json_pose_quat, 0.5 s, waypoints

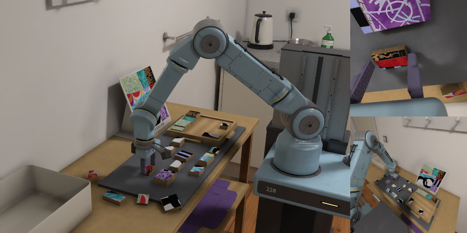R 274 -459 35, 0 0 -100, 100 0 0, 57. Camera 1424 166 757, -85 -38 -37, -42 91 3
{"arm": {"position": [0.274, -0.459, 0.035], "rotation": [0.001, 0.706, 0.708, 0.000], "gripper": 0.057}}

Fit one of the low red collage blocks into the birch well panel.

{"arm": {"position": [0.274, -0.459, 0.034], "rotation": [0.001, 0.705, 0.709, -0.001], "gripper": 0.045}}
